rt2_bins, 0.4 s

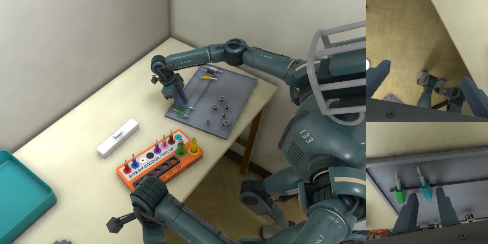R 509 -321 39, -49 9 -87, -18 -98 0, 29. L 490 351 251, 0 0 -100, 26 -97 0, 110. Base. Camera 384 666 1060, 8 -65 -76, -99 -13 1

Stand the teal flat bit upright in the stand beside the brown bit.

0 127 127 121 128 128 128 189 128 128 128 128 128 128 0 128 128 128
